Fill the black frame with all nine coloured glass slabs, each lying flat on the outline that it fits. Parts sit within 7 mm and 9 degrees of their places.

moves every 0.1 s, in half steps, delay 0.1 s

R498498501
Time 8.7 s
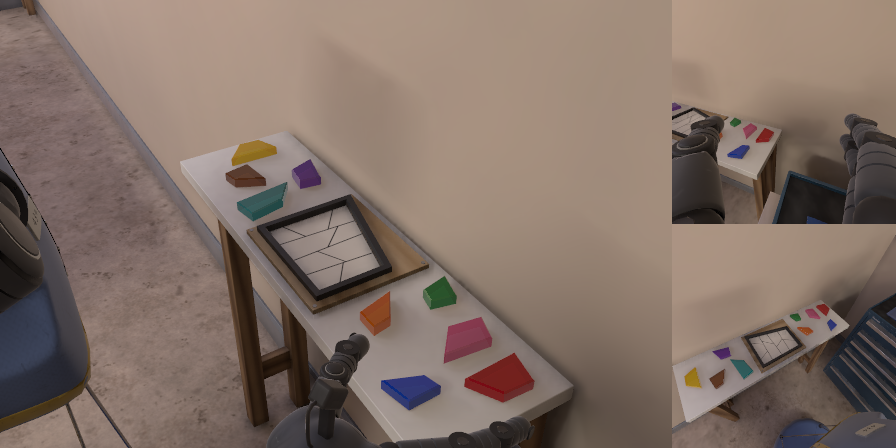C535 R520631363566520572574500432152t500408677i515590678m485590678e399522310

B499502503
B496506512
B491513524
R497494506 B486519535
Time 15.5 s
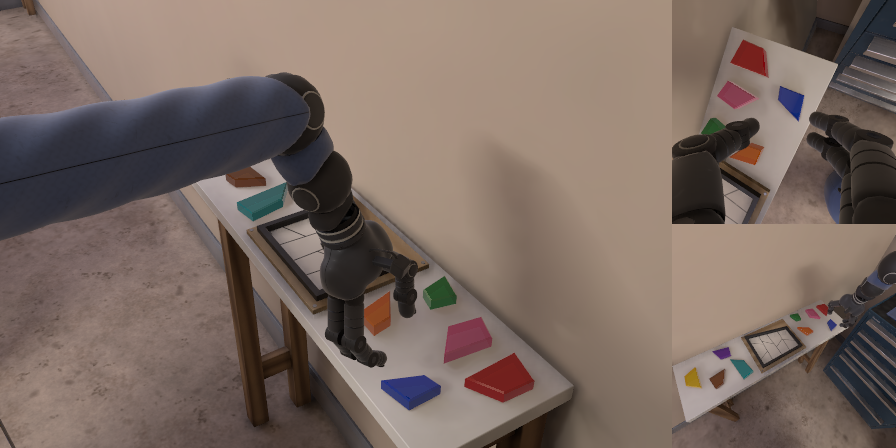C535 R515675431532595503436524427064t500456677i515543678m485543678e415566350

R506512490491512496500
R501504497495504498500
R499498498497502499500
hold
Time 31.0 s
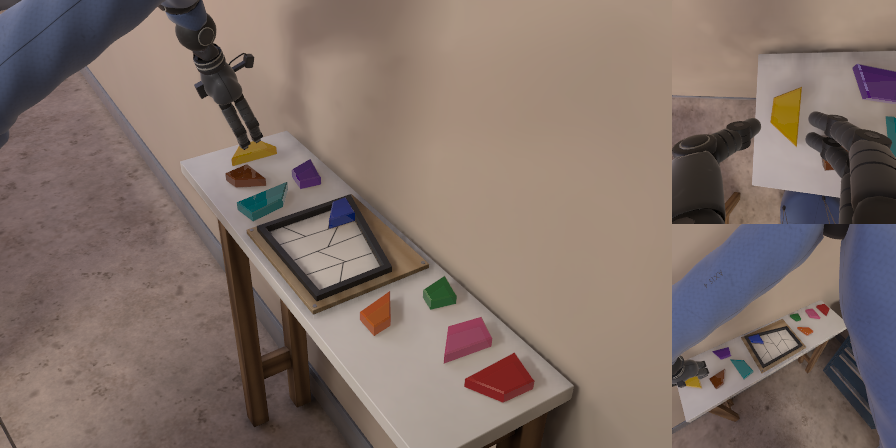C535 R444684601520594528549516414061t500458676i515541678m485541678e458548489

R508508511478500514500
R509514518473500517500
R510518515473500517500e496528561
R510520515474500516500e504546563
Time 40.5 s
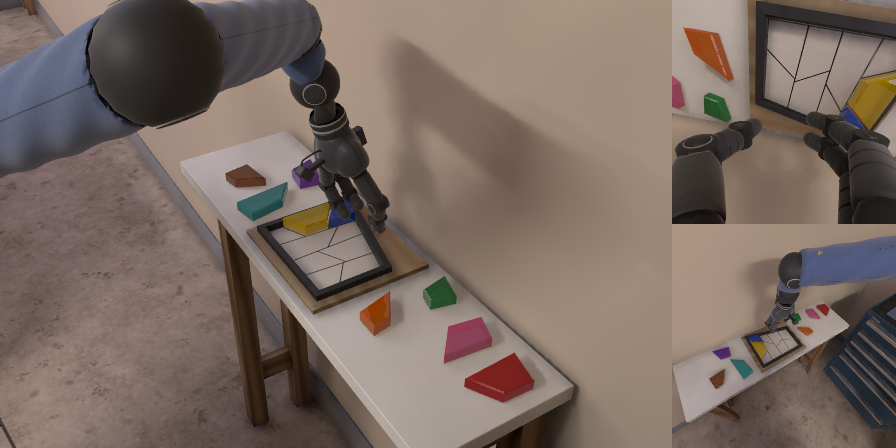C535 R509679506529595507442512581056t500460677i515539678m485538678e458562402

R564502425493492488500e475480475
R565506427494492494500
R562512429496494497500
R555514437498494496500
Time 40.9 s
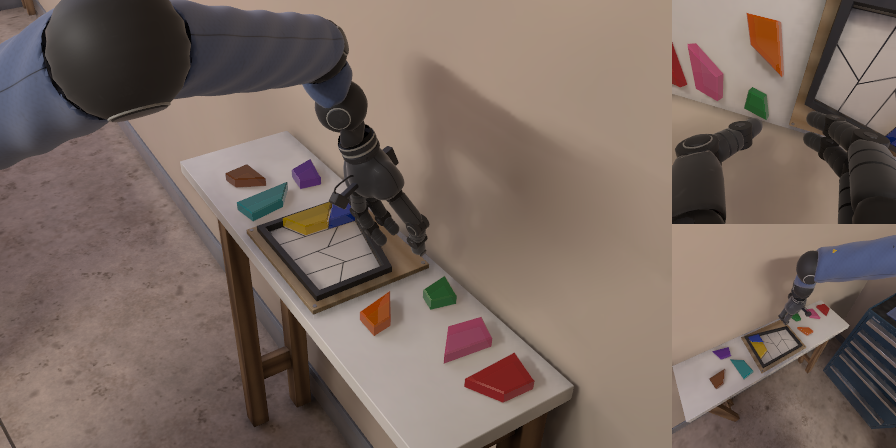C535 R524680490535594504439519577056t500460677i515539678m485538678e452557395

R542514451499494498500
R529510464
R516504478
R506500490499500498500
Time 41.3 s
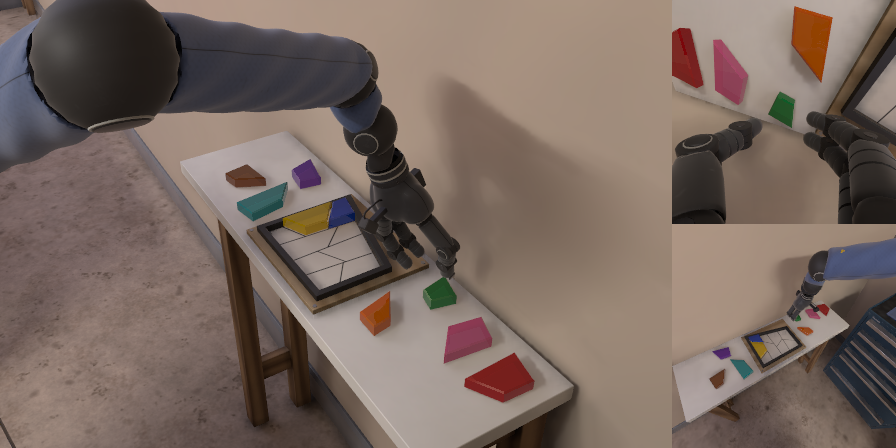C535 R533684480535593505437520575056t500459677i515539678m485538678e450557392

R500498496
hold
hold
hold
R507508501501500515500
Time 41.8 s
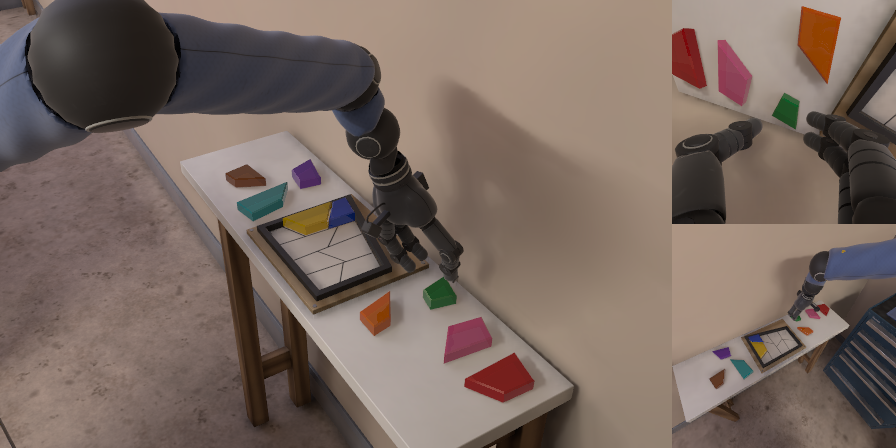C535 R534684479536593505437520575056t500459677i515539678m485538678e450557391

R518520500503498532500
R523532501504498537500
R521538500503498535500
R512536501502500521500
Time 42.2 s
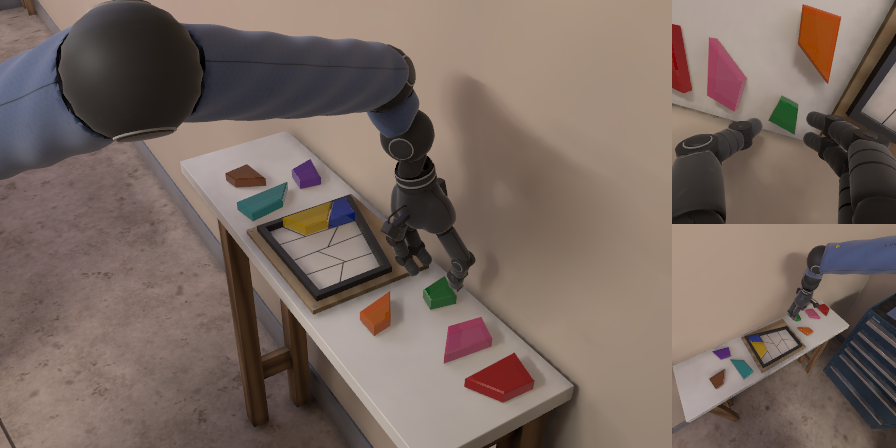C535 R537689479518598506433507574056t500459677i515539678m485538678e455562396

R504528500
R497520499500500500500
R496514500
R498506501
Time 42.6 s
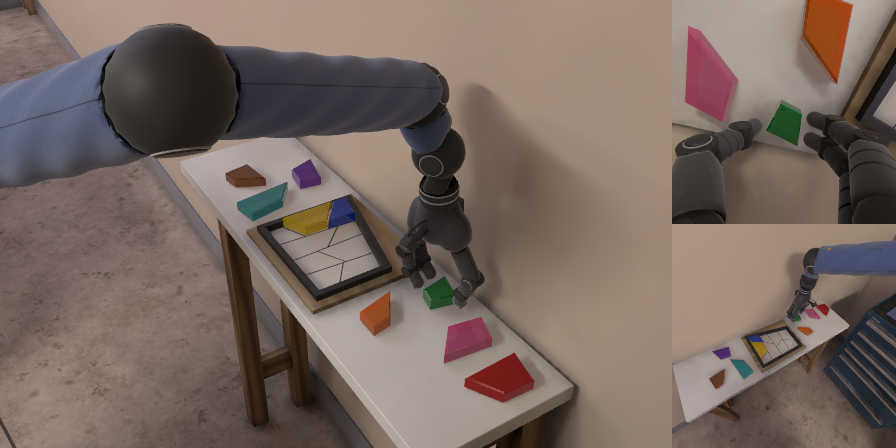C535 R539697480508599507433500574056t500459677i515539678m485538678e460569399

hold
hold
Rt500505500i500496500m500496500
Rt500506500i500495500m500495500
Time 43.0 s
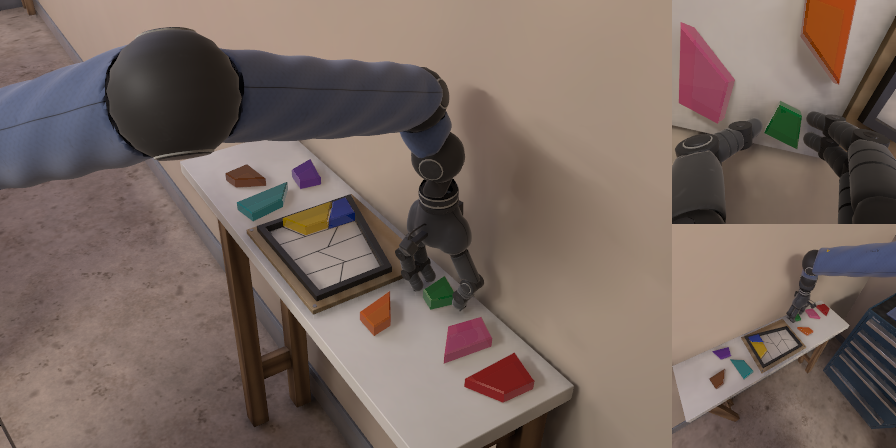C535 R539698480508599507433500574056t500460677i515539678m485538678e461569400

Rt500506500i500495500m500495500
Rt500505499i500495500m500495500
Rt500503499i500499500m500499500
Rt500506498i500497499m500497499
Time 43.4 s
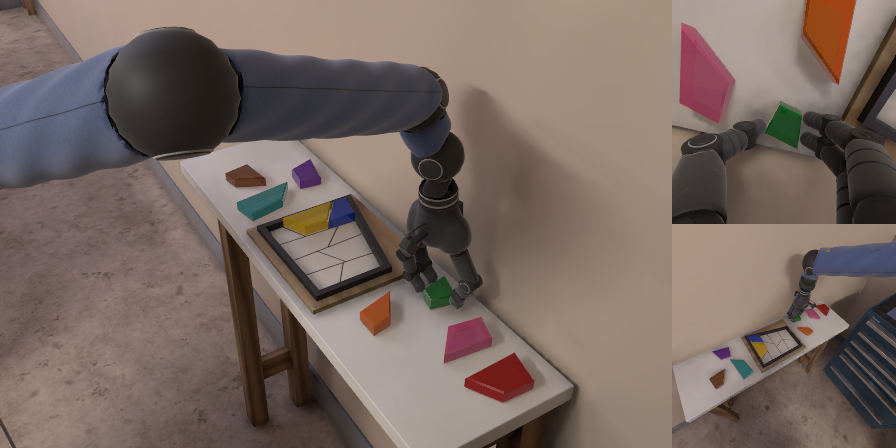C535 R539698480508599507433500574045t500466677i515533678m485533678e461569400

Rt500509498i500494499m500494499
Rt500510497i500493498m500492498
R496496497500498500500t500509498
R491496496500490500500t500509498i500493498m500492498
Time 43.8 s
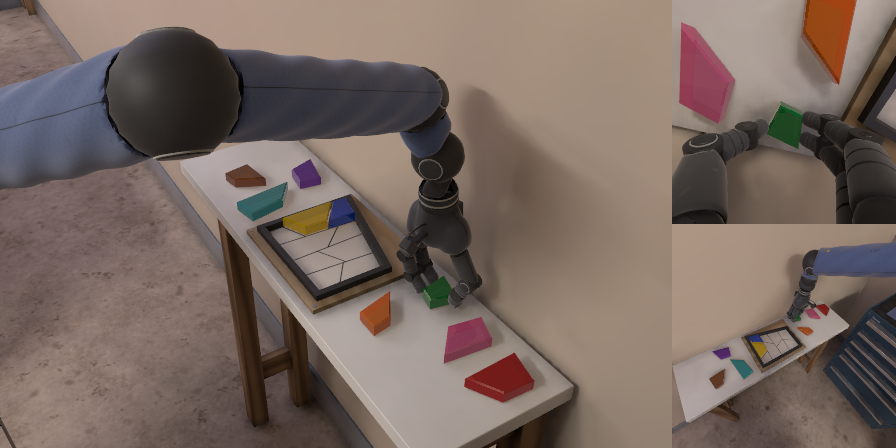C535 R539698480508599507433500574041t500469676i515532678m485532678e461569400

R486496494500480500500i500493499
R482496491500474500500
R482496491500472500500
R485496492500476500500
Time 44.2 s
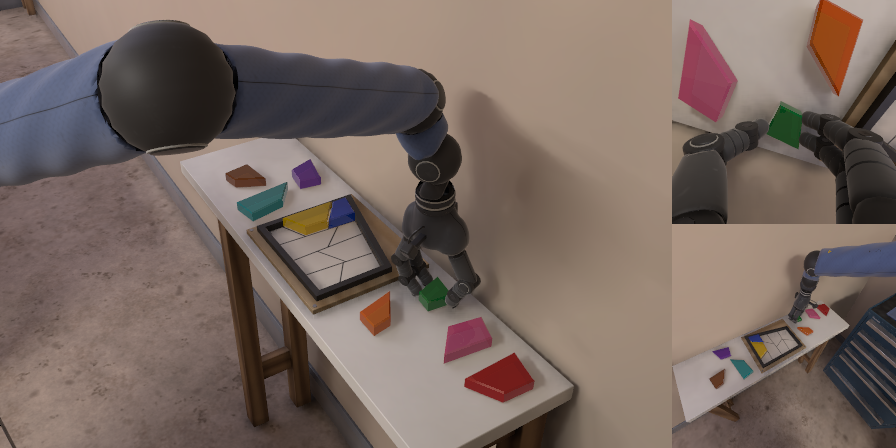C535 R536698479506599508422500563040t500469676i515531678m485532678e459566399

R488496495502484499500t500507498i500495499m500494499
R494496497502492499500t500502500i500498500m500498500
Rt500499500i500501500m500501500
Rt500498500i500502500m500502500
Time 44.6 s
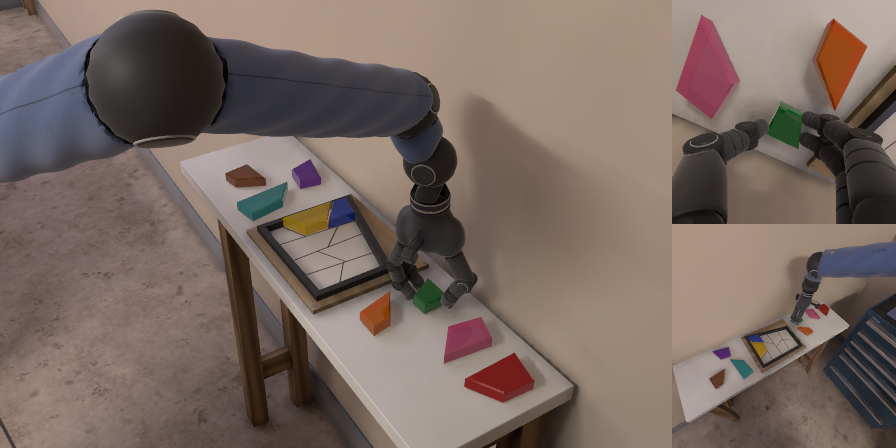C535 R535698478506599509416500554041t500468677i515532678m485532678e458565398

Rt500497500i500504500m500503500
Rt500497500m500503500
Rt500497500m500502500
hold
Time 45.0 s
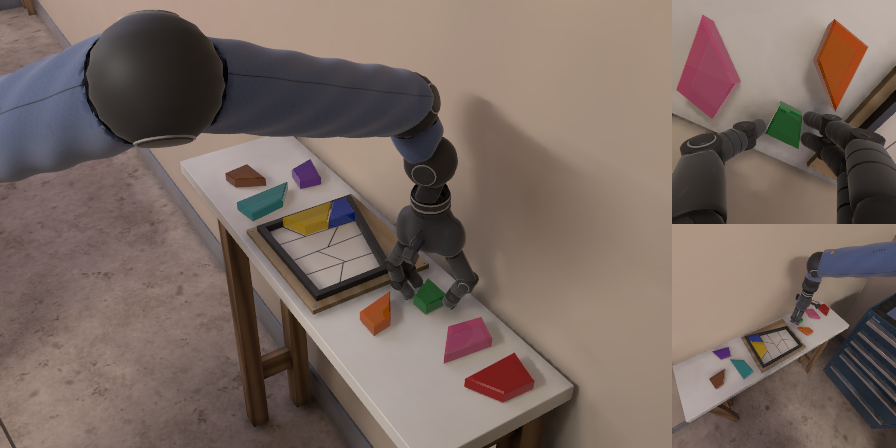C535 R535698478506599509416500554049t500464677i515535678m485535678e458565398

hold
Rt500499500
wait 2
R496490497499502498500
R495484498499506494500t500496500i500504500m500504500
R496476500501518488500
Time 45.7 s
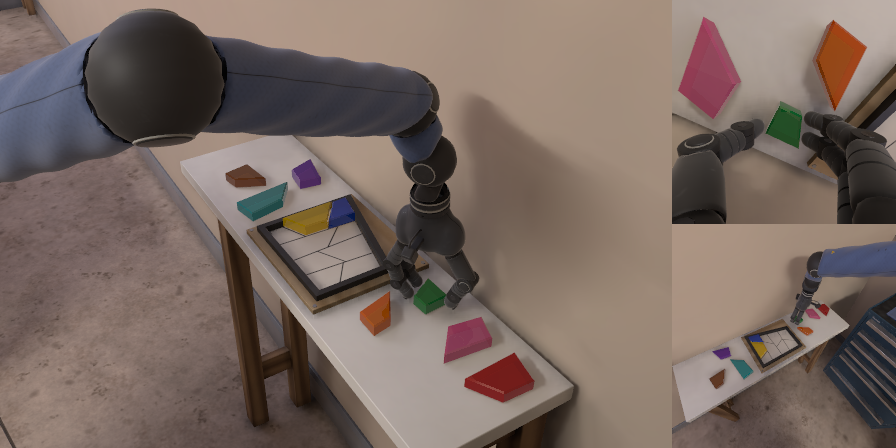C535 R535697478507599509417501555051t500463677i515536678m485536678e458564398

R495472498501532484500
R495468498505550479500m500502500
R493466499509564475500
R493466499514572479500
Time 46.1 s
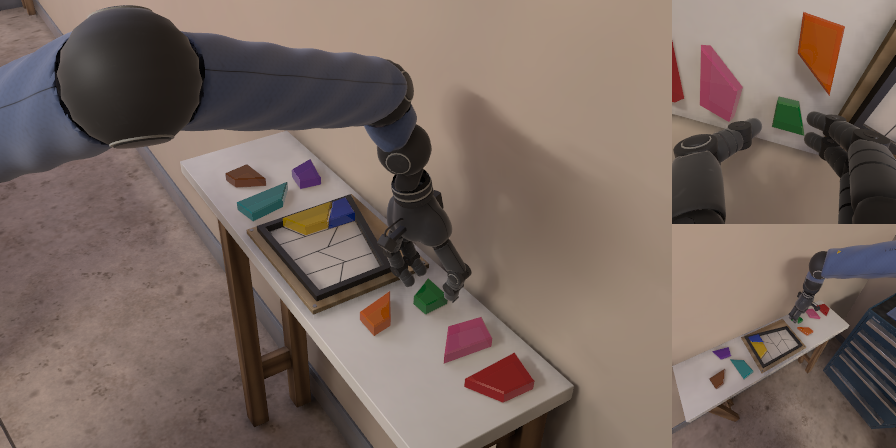C535 R535691478523597507437509577058t500459677i515539678m485539678e454562393

R494466501519576485500
R496468500523578492500
R495468498526576498500
R493466499528576501500
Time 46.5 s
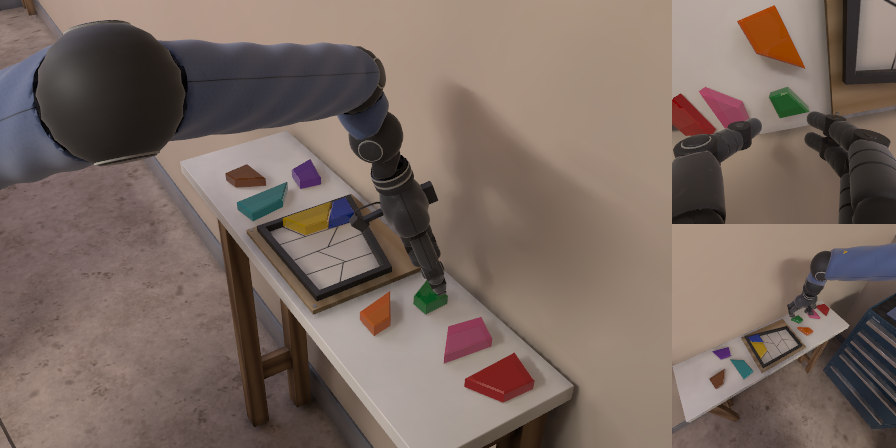C535 R534684478535594504498496600058t500459677i515539678m485540678e451564386

R488468499529576503500
R482480500529578503500
R477496499529576503500
R479512500526570502500
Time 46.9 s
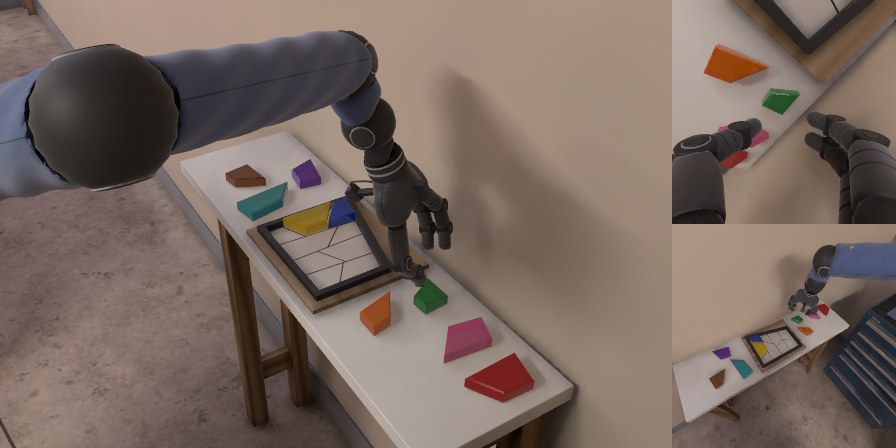C535 R531680478535593505552476582058t500459677i515539678m485540678e450568382

R484518499524564503500
R489516501520552503500
R491512500513536502500
R493506499507518501500
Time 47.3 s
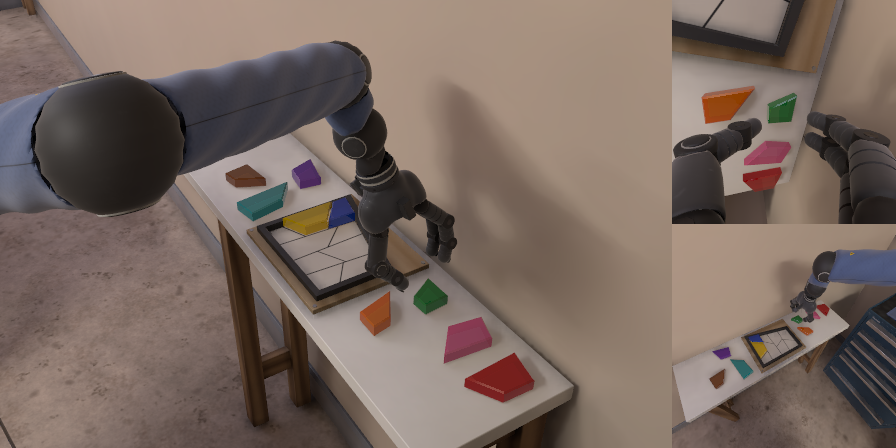C535 R529684478535594504579468552058t500459677i515539678m485540678e451572381

R495500498502506499500
R497496499500502500500
hold
hold
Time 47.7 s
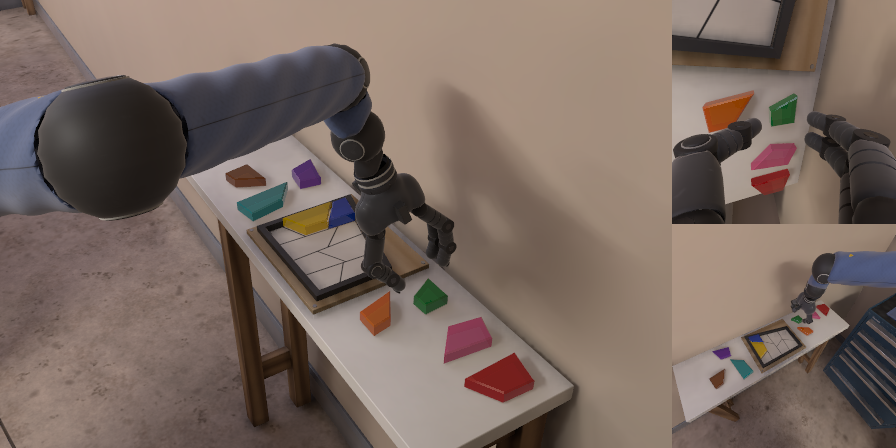C535 R529684478535594504581467549058t500459677i515539678m485540678e451572381

hold
R504502500499498512500
R513508502499498523500
R518516504497498529500
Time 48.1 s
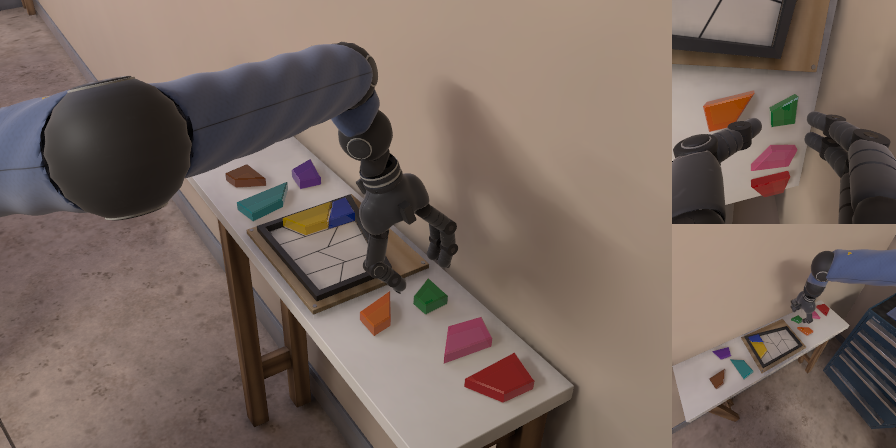C535 R529685478530595504582472550058t500459677i515539678m485540678e452573382

R517522502498498530500e540514554
R516522505498498530500e537504562
R513522502498498526500t500501500i500499500e538514559
R506530503499500516500t500504500i500497500m500497500e528512544
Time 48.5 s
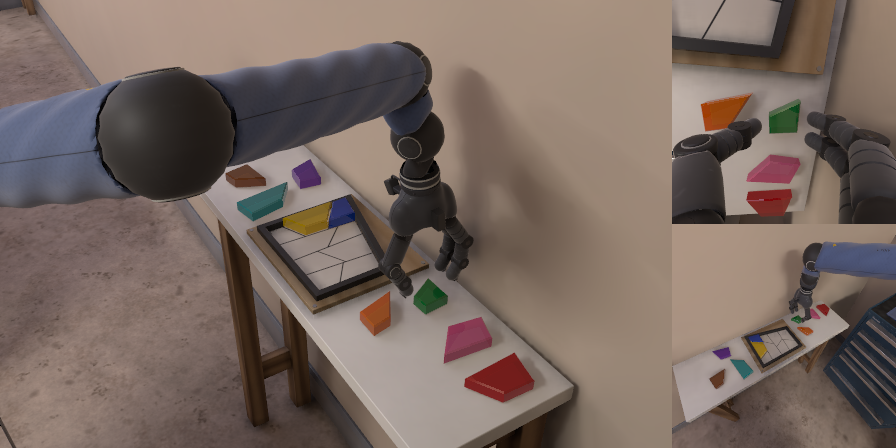C535 R533692479505600502585495552058t500459677i515539678m485540678e461576395

R502534499t500503500e514496531
R497524499t500506499i500495499m500495499e508496519
R496508497499500498500t500501500i500499500m500499500e506506508
R497500499t500499500
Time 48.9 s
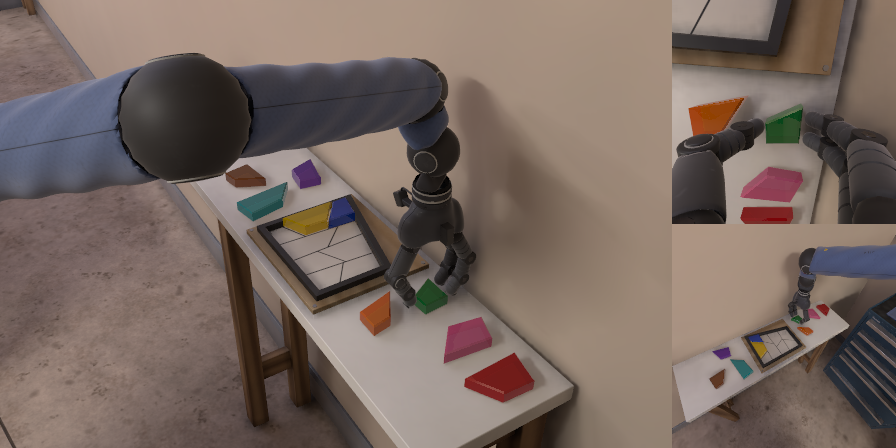C535 R534697479502600502586497551050t500464676i515536678m485536678e463575399

hold
R497498499i500501500
hold
Rt500504500i500496500m500496500
Ri500495500m500495500
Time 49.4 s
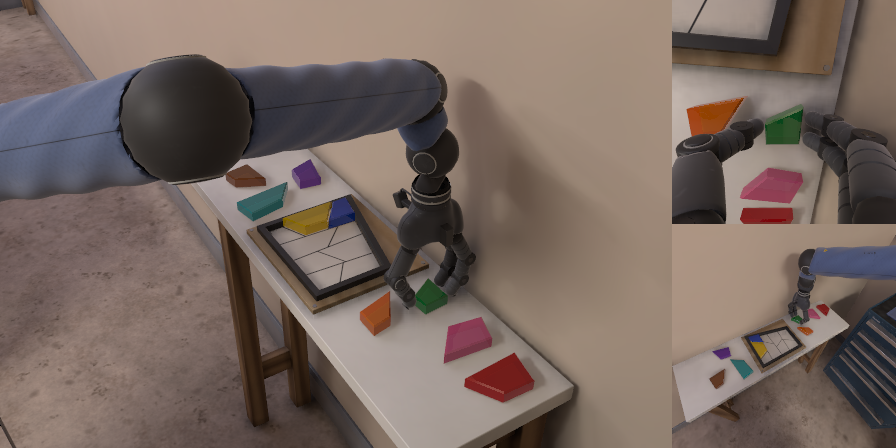C535 R534698479502600502586497551052t500462676i515536678m485537678e463575399

R499498498t500504500i500495500
Rt500499500i500496500m500495500
Rt500510498i500493499m500494499
Rt500521494i500486496m500486496
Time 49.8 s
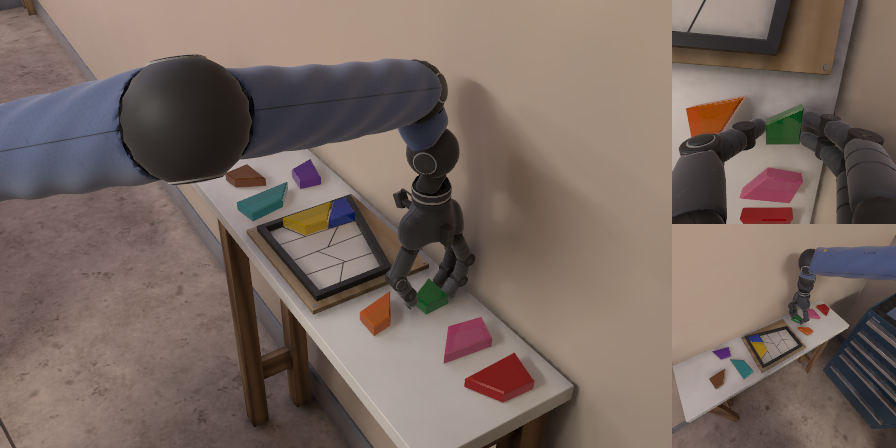C535 R534698479502600502586497551045t500464676i515532678m485532678e463575399

Rt500529490i500480494m500481494
hold
Ri500479494m500480494
R496494500t500526491
R496490500i500480494m500481494
R496482497500498500500t500525492
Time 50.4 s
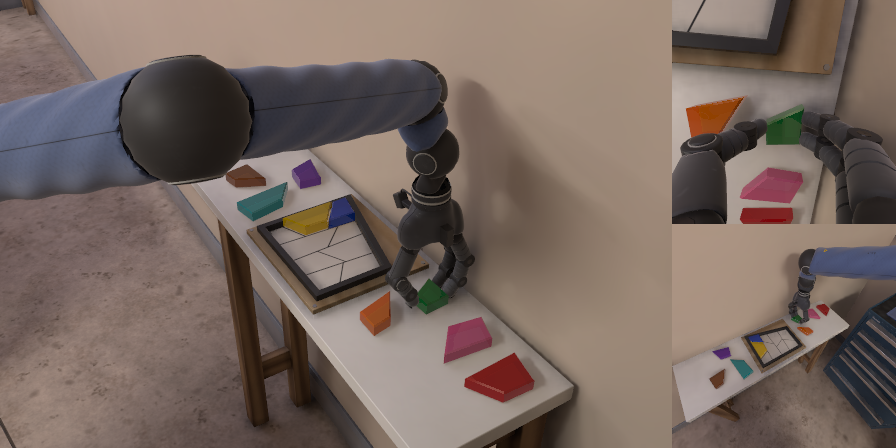C535 R534698479502600502586497551041t500467676i515531678m485531678e463575399

R496472497500494500500m500481495
R495462498502480499500t500524492i500481494
R493454499502466499500
R488450504500450500500
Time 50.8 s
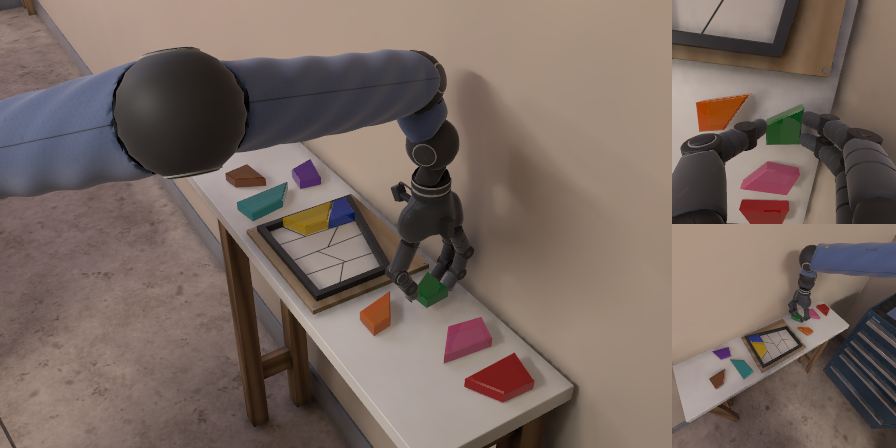C535 R533692479503600503580496560042t500467676i515531678m485531678e460570398

R483450511500434500500
R475456520500424500500
R467468524502420499500
R462480527502418499500
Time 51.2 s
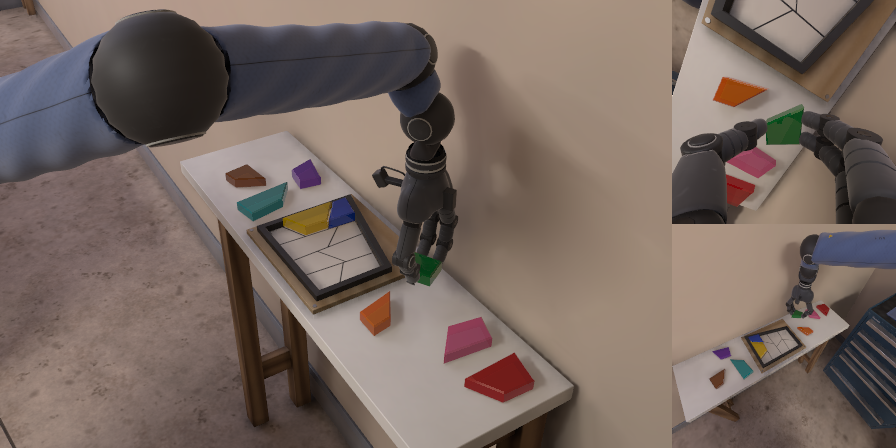C535 R529683482501600503540496591042t500467676i515531678m485531678e457562400

R459488529502416499500e494470519
R457492530502416499500e492470520
R455494531504416498500
R454498529504416498500
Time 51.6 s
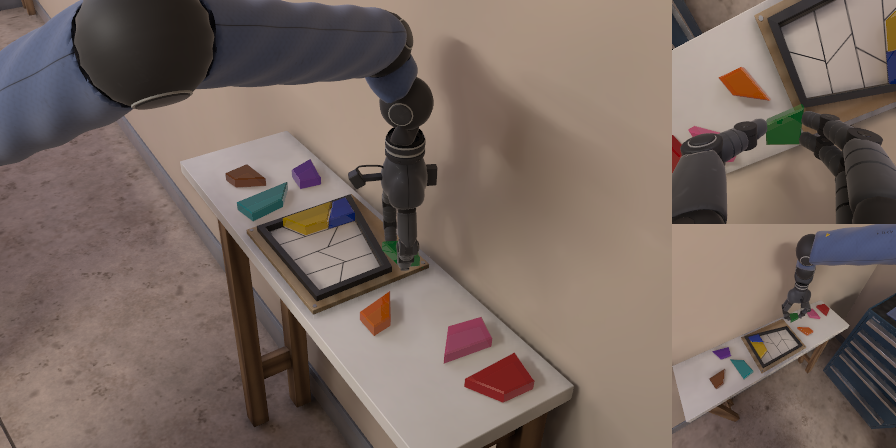C535 R522681488500600504487496599042t500467676i515531678m485531678e455556403

R456496528503416496500
R457496530503418496500
R457494530504416498500
R457496530505416497500
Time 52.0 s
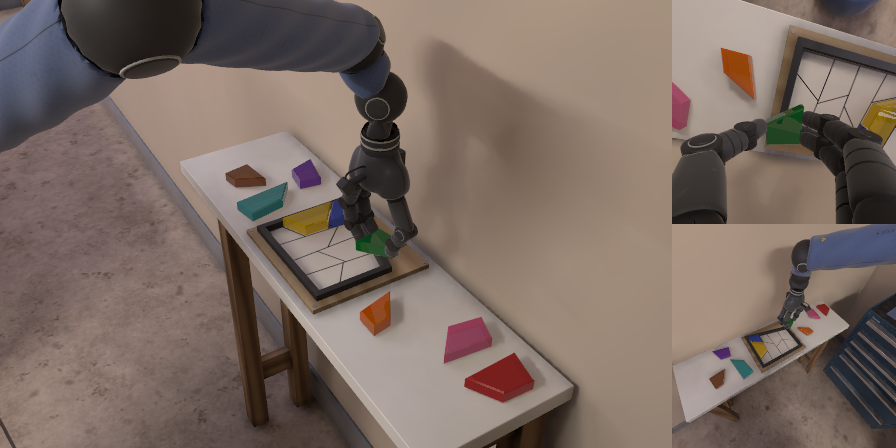C535 R511681495499600506424495565042t500467676i515531678m485531678e453549407

R456496528504418495500e493476522
R456496528504418495500e493474524
R455496531504416495500
R455496531504416495500
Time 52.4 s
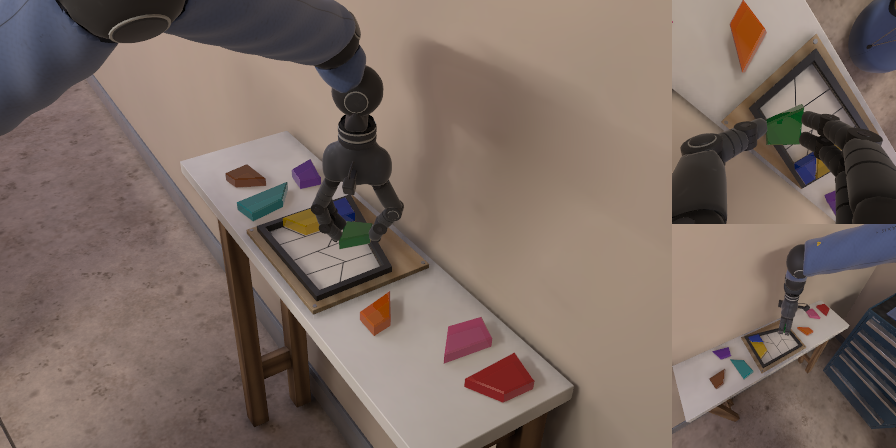C535 R503681501498600507401497516042t500467676i515531678m485531678e451543411

R456496528504418495500
R457496530507418496500
R457496530507418496500
R456496528506416494500
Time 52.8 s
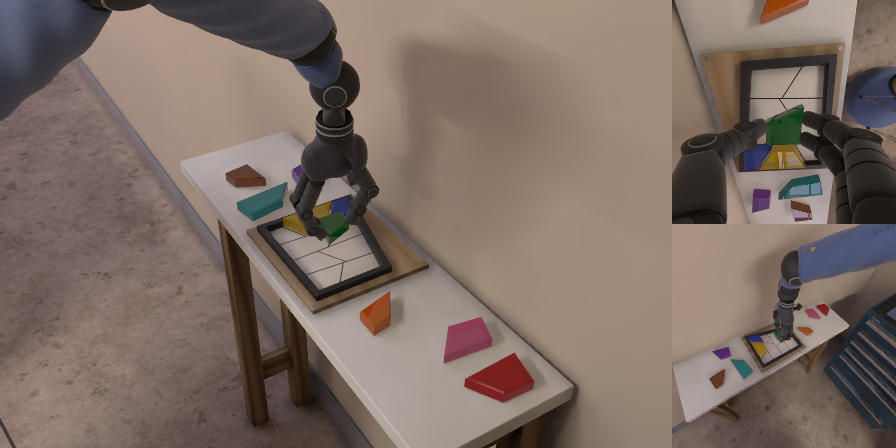C535 R494681508497600509411501454042t500467676i515531678m485531678e448538416

R456498528505418493500e494478532
R455498531506418494500e494480532
R455502531506416494500e498486530
R458506527508418494500e499490528
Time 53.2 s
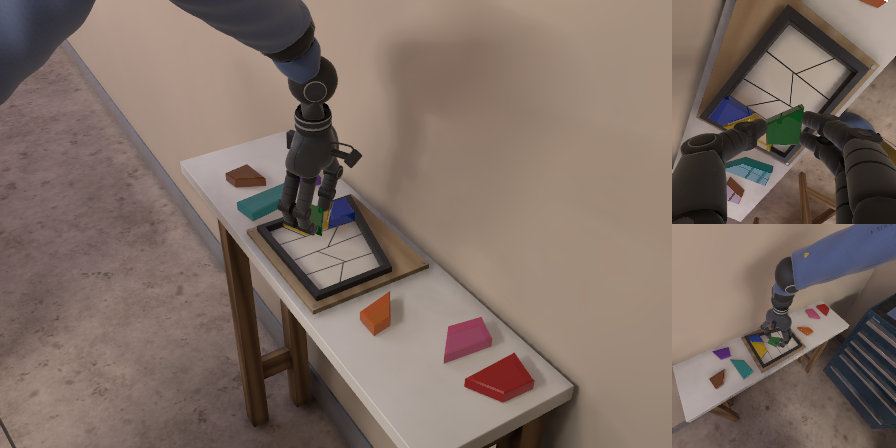C535 R484682515495599510463508408042t500467676i515531678m485531678e446532424

R459508526507418492500
R459510526507422492500
R461512525508428494500
R472510519507446496500
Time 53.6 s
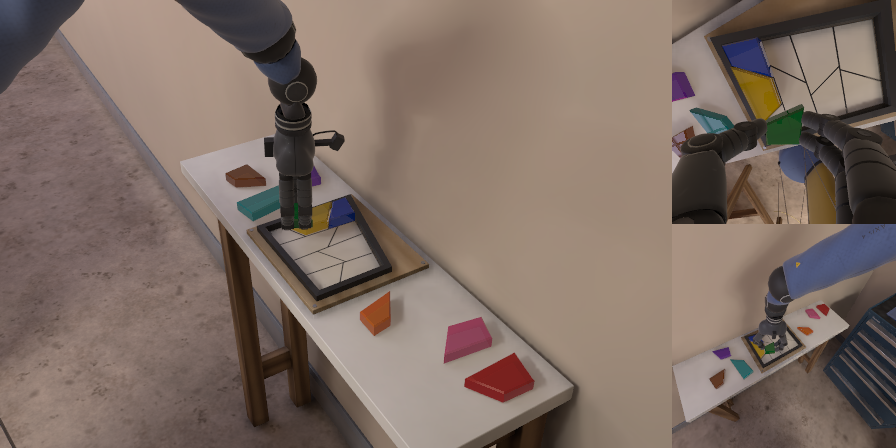C535 R475685521495599512522512403042t500467676i515531678m485531678e445529431

R479508511504464498500
R488502507504480498500
R493498504502492499500
hold
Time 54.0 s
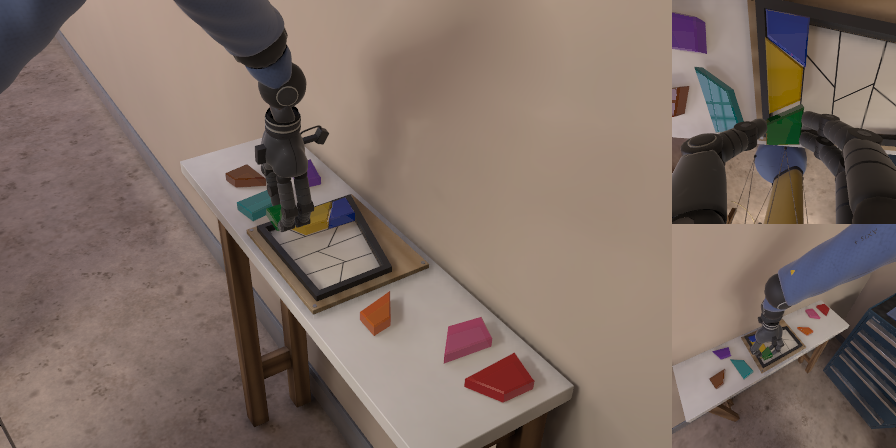C535 R472687524494599513545514412042t500467676i515531678m485531678e446529433

hold
hold
R498506496503500501500
R497516495504500503500
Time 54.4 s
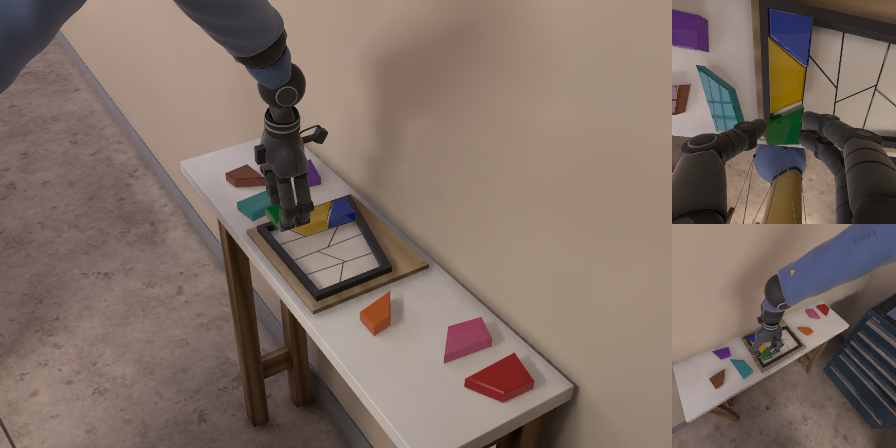C535 R471687524493599513546515412042t500467676i515531678m485531678e446530432

R497522495
R497524499
R498518501
R497510499
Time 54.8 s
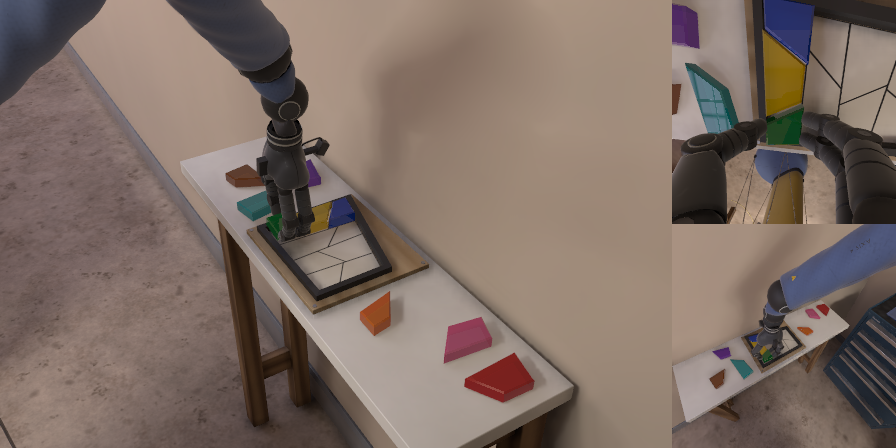C535 R471693524492599514545516412042t500467676i515531678m485531678e450533432

R497504499502500499500
R497502499t500518495i500486496m500486496
Rt500506499i500495499m500495499
Rt500499500i500501500m500501500
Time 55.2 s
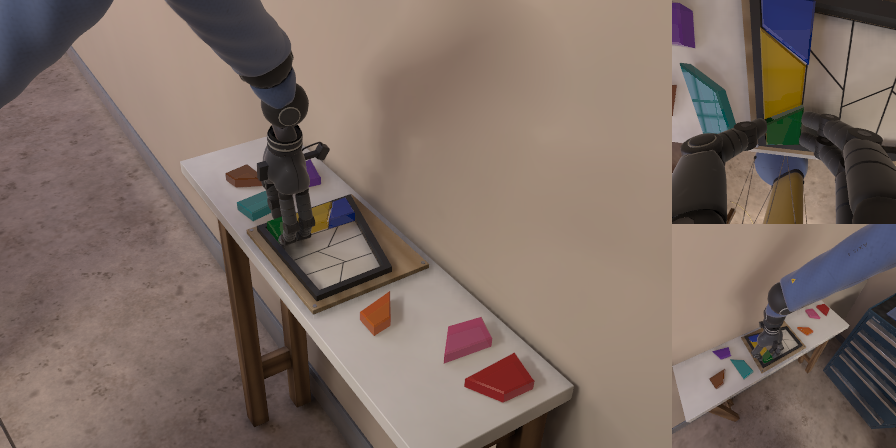C535 R471694524492599515545517412042t500467676i515531678m485531678e450534432

Rt500498500i500502500m500502500
Rt500498499i500503500m500503500
hold
Rm500502500
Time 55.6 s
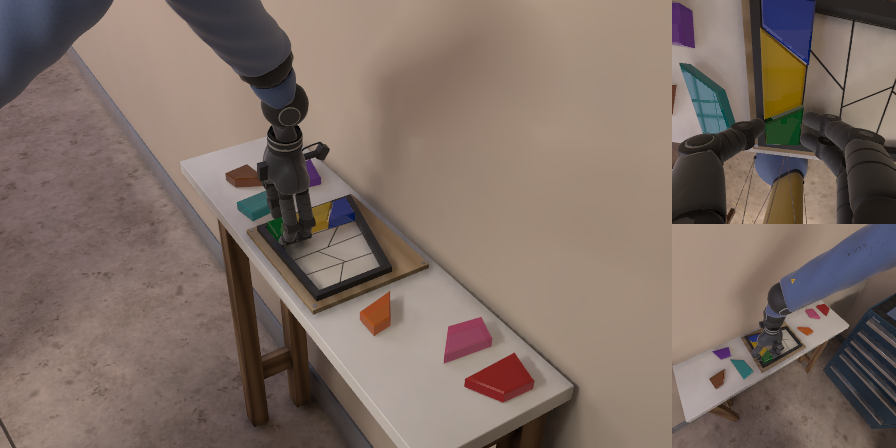C535 R471694524492599515545517412048t500464676i515534678m485534678e450534432

Rt500499500i500502500m500502500
R496496500t500499501
R495496503503500501500
R494494506504500503500
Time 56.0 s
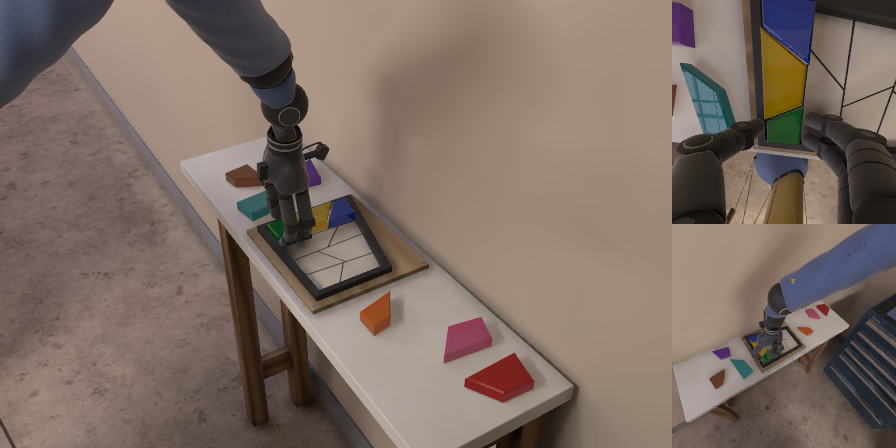C535 R471694524492598516545518413051t500462676i515536678m485536678e450535431

R496494505504500503500
R495496503503500501500
hold
hold
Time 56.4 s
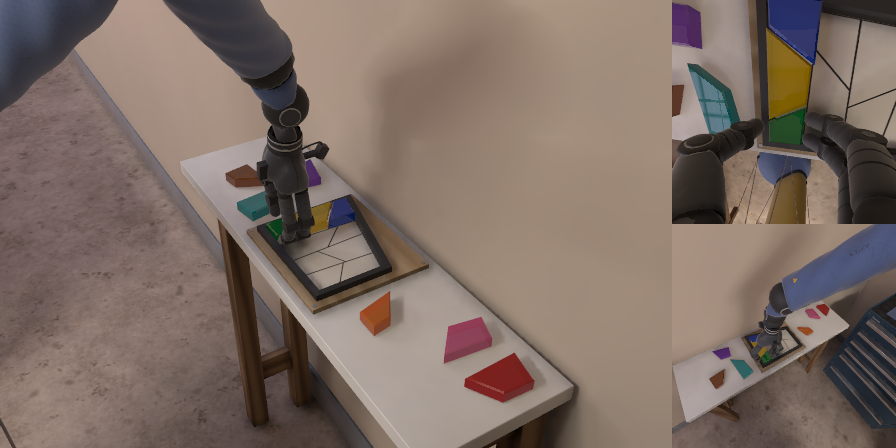C535 R471694525491598517545520413051t500462677i515536678m485536678e451535430

hold
R497478499501500497500e491490500
R496456500502498495500t500496500i500504500m500504500e478474496
R488436511502496490500t500495500i500505500m500505500
R477432526502492483500e476478488
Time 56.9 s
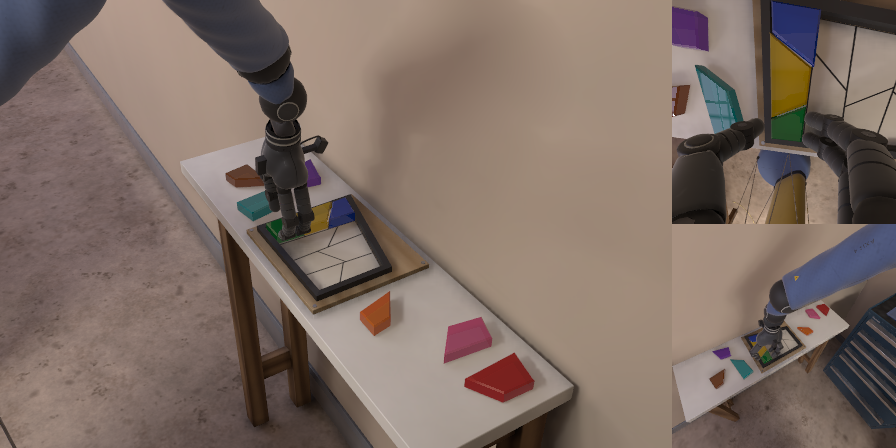C535 R470688526493598518546519414055t500461677i515538678m485538678e446529429

R463448549501486477500e500502500
R453474570499482473500e530526523
R453500577498482471500t500499500e535520561
R452516573499482473500e531516581
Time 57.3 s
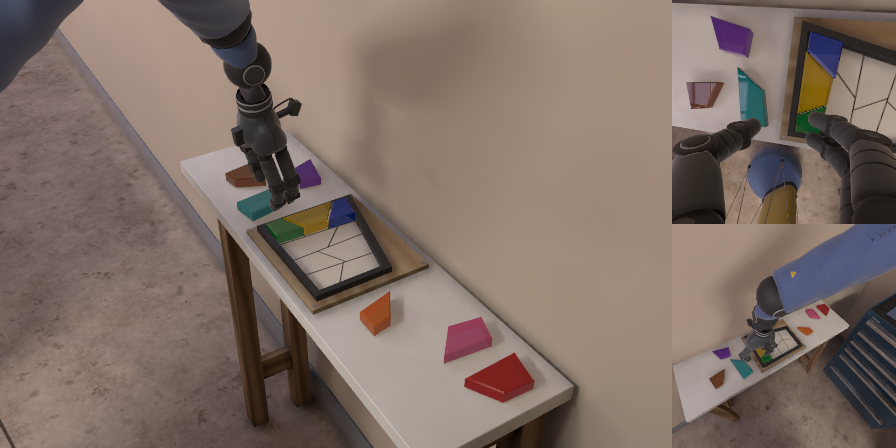C535 R464679535507598519557512418061t500458677i515541678m485541678e446530431

R459518556501486477500e532524569
R470516536501490481500e525520555
R483510518501494488500e512510536
R490502507
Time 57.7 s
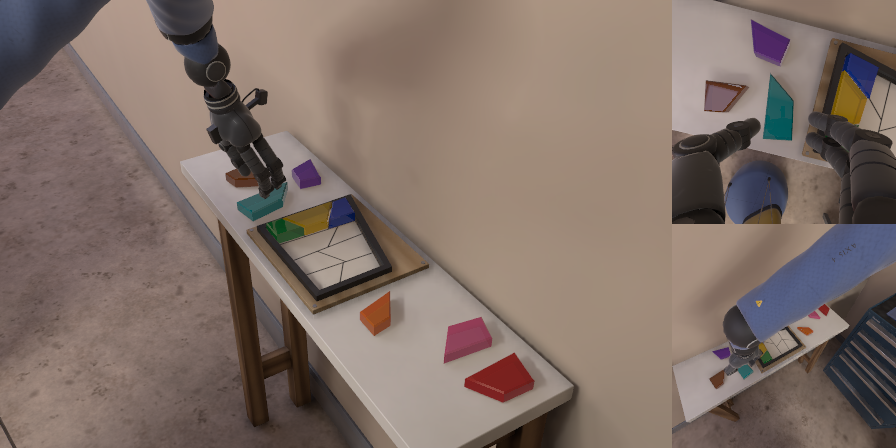C535 R456683548522596519566500425061t500457676i515541678m485541678e451532447

R495498503502500499500
R496498500
hold
hold
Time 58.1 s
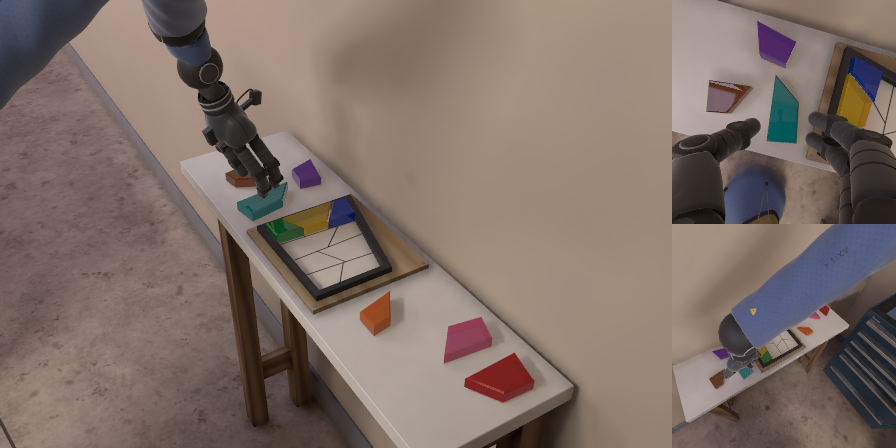C535 R455684549524595520567499425061t500457676i515541678m485541678e451532450

R502502504493500508500
R507510510483500516500
R511518512481500519500
R511522512481500519500
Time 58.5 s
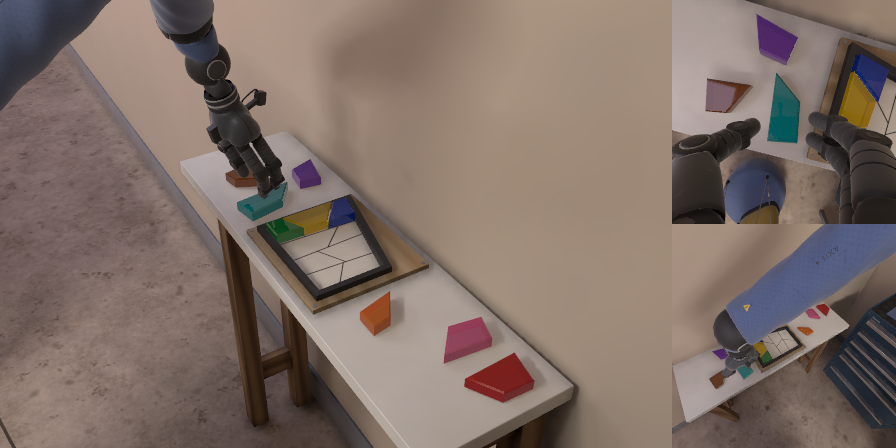C535 R456686550518597514567499425061t500457676i515541678m485541678e452533454

R510524511481502519500
R509526509483502518500
R505530504490500512500t500504500i500497500m500497500
R500532500t500503500
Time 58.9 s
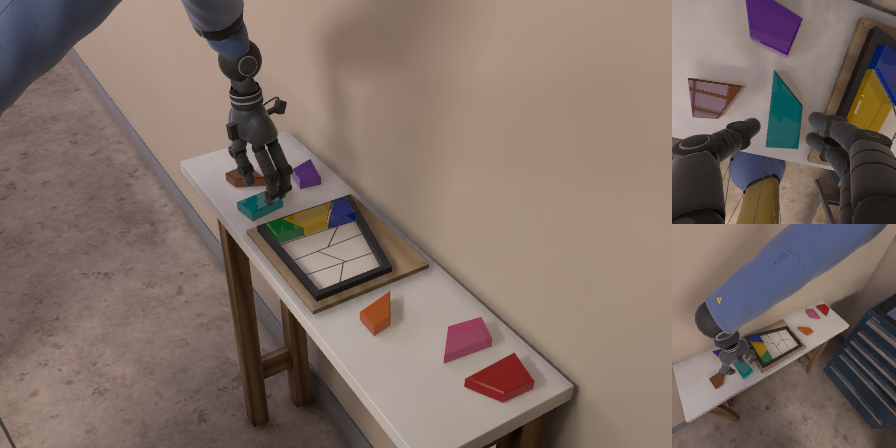C535 R459693553503600499566497425061t500457676i515541678m485541678e455537468

R498524496500500500500t500507499i500494499m500494499
R496512497t500501500i500499500m500499500
R497502499t500499500
hold
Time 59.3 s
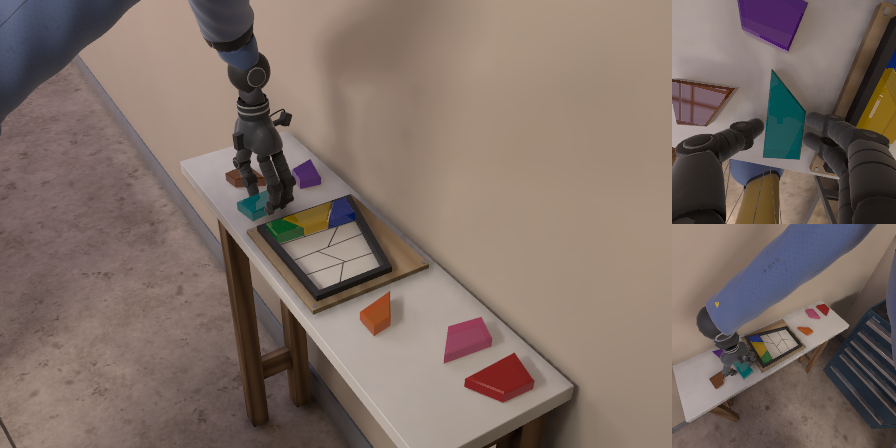C535 R459698552502600498566498425053t500462676i515537678m485537678e456539470

hold
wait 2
Rt500504500i500496500m500496500
Ri500495500m500495500
Rt500504500
